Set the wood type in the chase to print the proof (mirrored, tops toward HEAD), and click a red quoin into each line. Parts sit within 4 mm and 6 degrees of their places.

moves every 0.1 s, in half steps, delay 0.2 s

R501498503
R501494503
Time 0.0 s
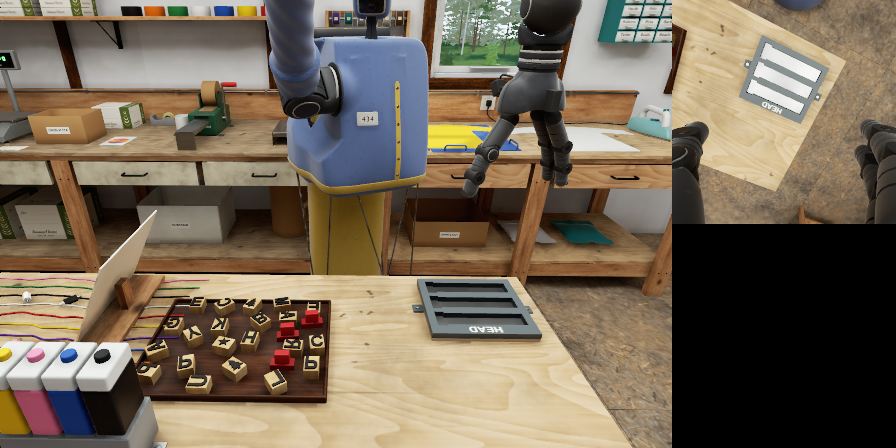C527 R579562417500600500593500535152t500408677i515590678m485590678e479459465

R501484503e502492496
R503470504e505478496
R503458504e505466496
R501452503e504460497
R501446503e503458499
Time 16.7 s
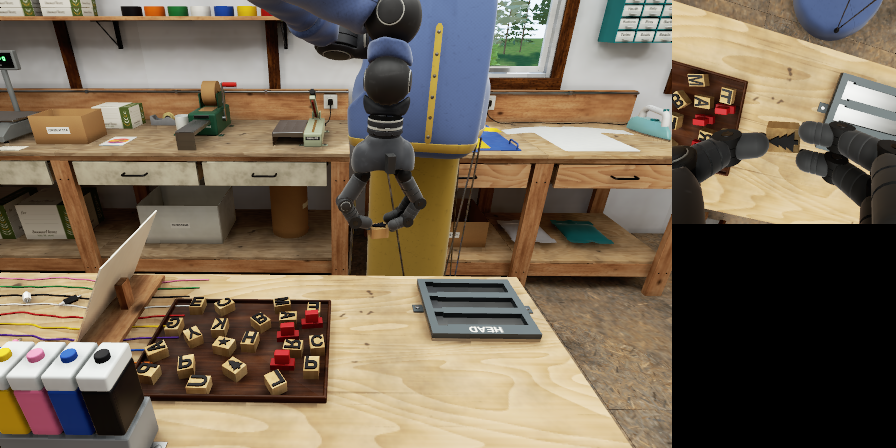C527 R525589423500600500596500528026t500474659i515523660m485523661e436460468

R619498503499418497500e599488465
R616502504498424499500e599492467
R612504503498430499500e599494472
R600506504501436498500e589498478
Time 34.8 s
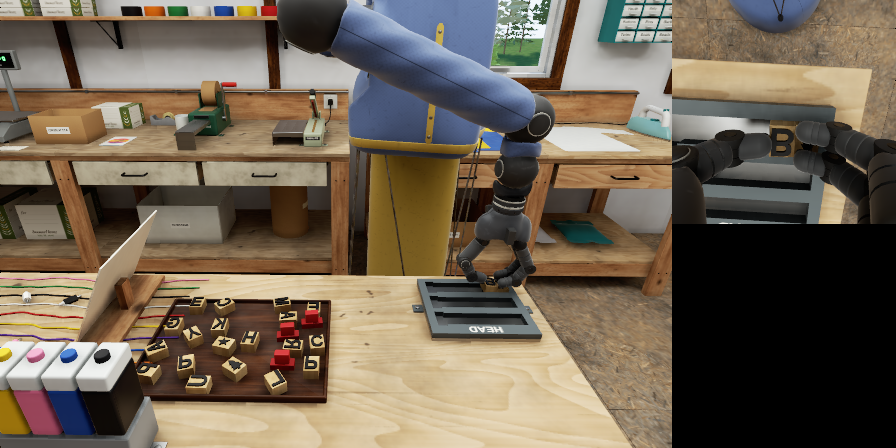C527 R588631440498600500600502498022t500477658i515521660m485521660e492499442

hold
R498486499t500496501i500504500m500504500
R493472496
R476456489e469462506
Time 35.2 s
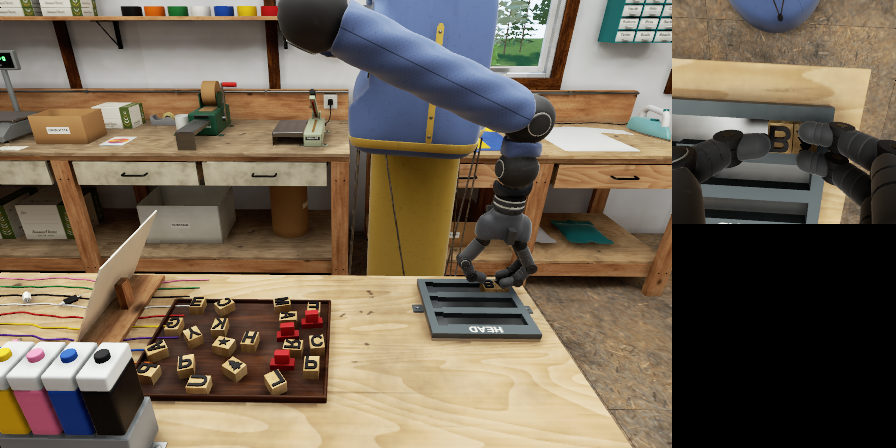C527 R588631440498600500600502498024t500476658i515523660m485523660e492499442

R456446481
R429444467
R406448456
R393456449501500498500
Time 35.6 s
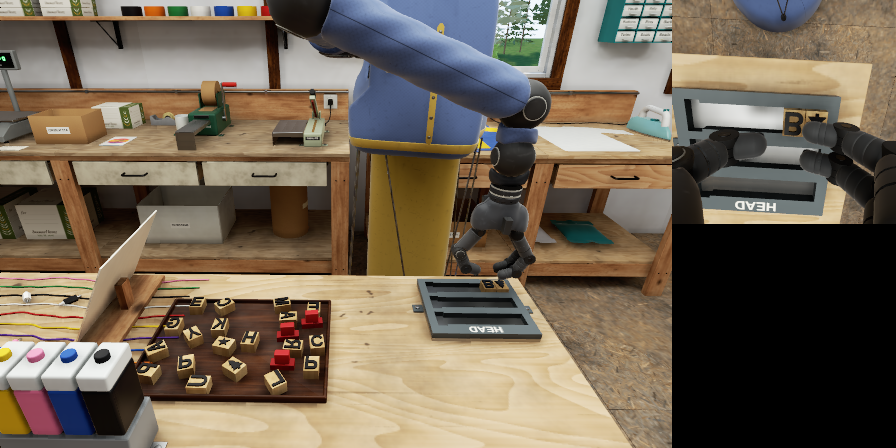C527 R584625438498600500600502498032t500472659i515526660m485526660e486491443

R388464446e394468532
R386472445e402472534
R386476445500500500500e410478536
R387482444e415486536
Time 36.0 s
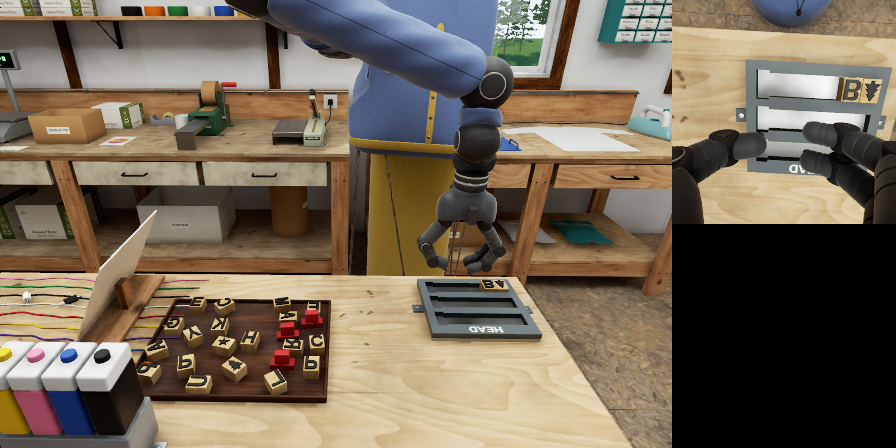C527 R560614426500600500600500498032t500472659i515526660m485527660e464484449

R385486443e422490535
R384488445500502500500e429492535
R384490445e434494535
R384494445e442498532
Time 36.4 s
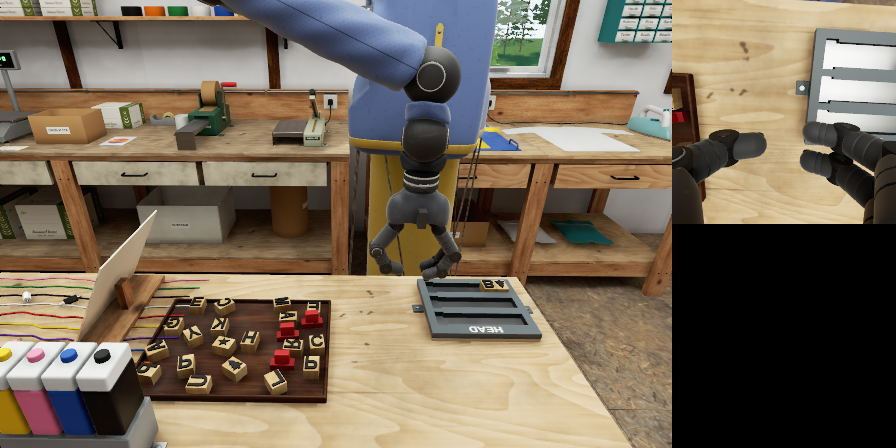C527 R535610414500600500600500499032t500472659i515526660m485527660e446480457

R384498445e451504528
R386500445e456504526
R384502445e460506524
R385504443e467510519
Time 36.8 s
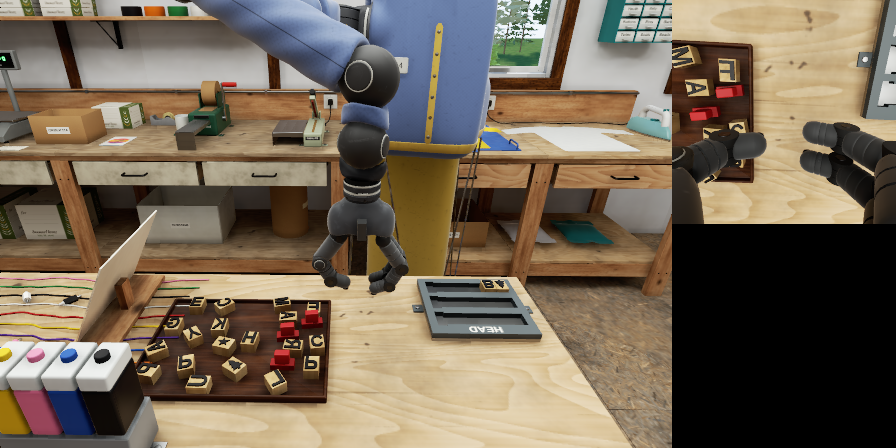C527 R509609401501600500600499498032t500472659i515526660m485527660e432478464

R384508445e475512514
R386512445e482516508
R386516445e486522504
R391522446e491528500
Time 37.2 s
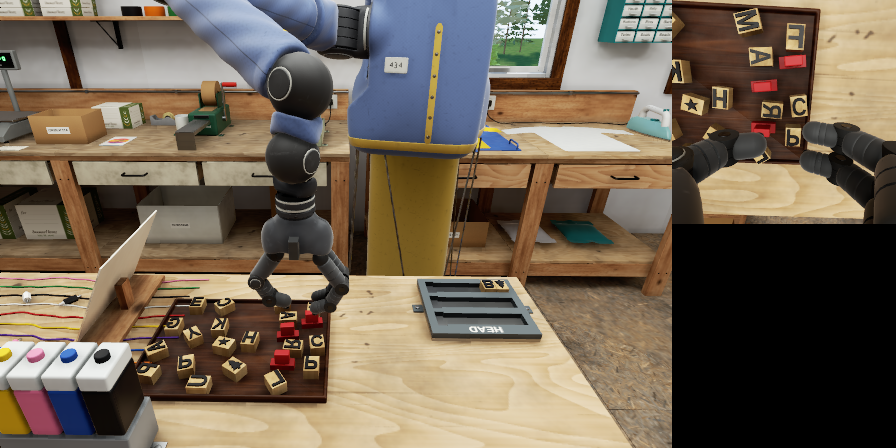C527 R484611389501600501600499498032t500472659i515526660m485527660e424479469

R395526450e499530493
R410530456e499538493
R429532464e495560493
R449536477e499560490
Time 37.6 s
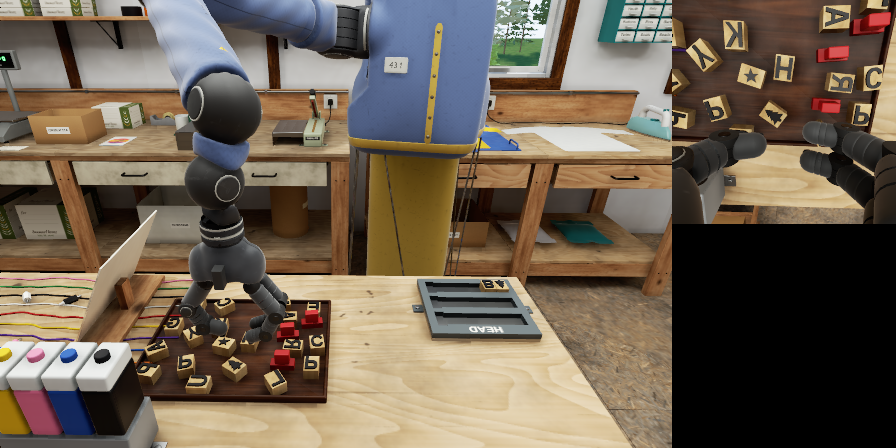C527 R459616377501600501600499498032t500472659i515526660m485527660e422483470

R466536486
R486526492
R498516499
R502504501
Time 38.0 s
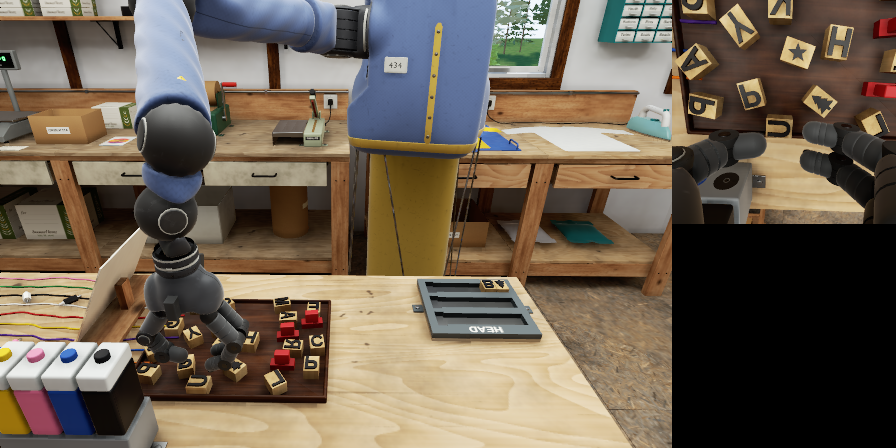C527 R446624370501600500600499498032t500472659i515526660m485527660e421493469

hold
hold
hold
hold
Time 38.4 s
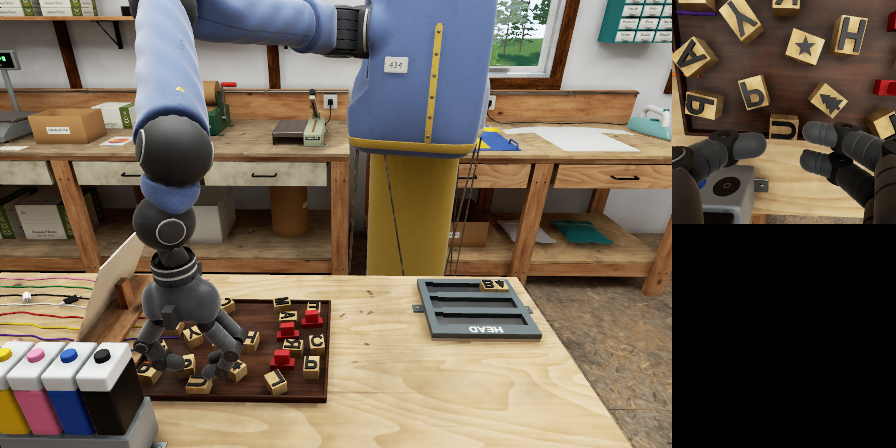C527 R446626370500600500600500498032t500472659i515526660m485527660e421495468

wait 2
R504504502500502500500
R505514503
R505522503
R504522502
R504518502
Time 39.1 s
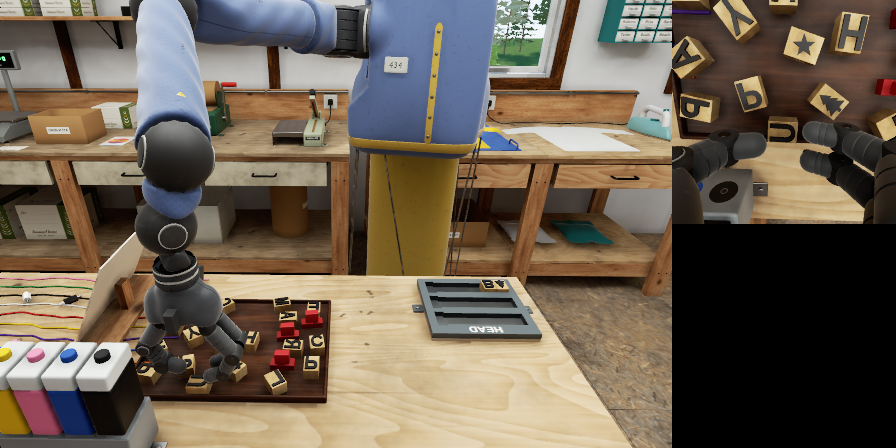C527 R446628370500600500600500497032t500472659i515526660m485527660e422496468

R502512501
R502506501
R502502501
hold
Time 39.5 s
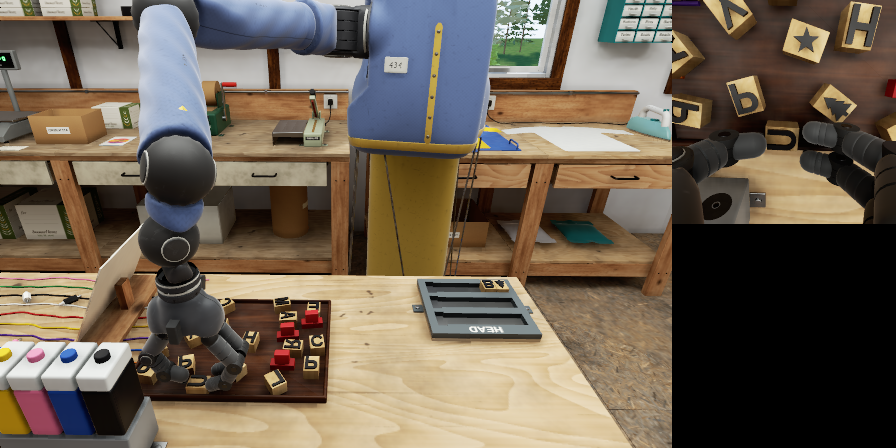C527 R446633370500600500600500497032t500472659i515526660m485527660e422499467

R503498504
Rt500507500i500495500m500495500
hold
R502496501t500506500i500495500m500495500
